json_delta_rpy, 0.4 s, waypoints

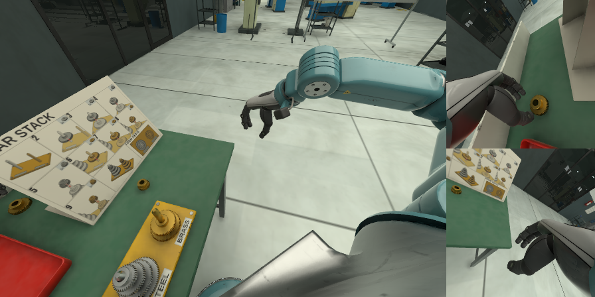R 438 -301 202, 0 1 -100, 98 17 0, 42, tips 15 18 124, 24 75 125, 6 75 125. L 654 450 72, 0 0 -100, -100 9 0, 41, tips 15 -19 124, 24 -75 126, 6 -75 125. Base. Camera 153 -38 523, 60 -32 -73, -48 -88 0

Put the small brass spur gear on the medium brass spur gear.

{"right": {"thumb": {"thumb_x": 0.1, "thumb_y": -0.1, "thumb_z": 0.0}, "index": {"index_x": 0.0, "index_y": -0.1, "index_z": 0.0}, "middle": {"middle_x": 0.0, "middle_y": -0.1, "middle_z": 0.0}}, "left": {"position": {"x": 9.7, "y": -11.6, "z": -33.3}, "rotation": {"roll": 0.4, "pitch": -0.2, "yaw": 0.5}, "thumb": {"thumb_x": -0.1, "thumb_y": -0.2, "thumb_z": 0.0}}, "base": {"forward": -0.1, "left": 0.0, "turn_left": 0.0}}
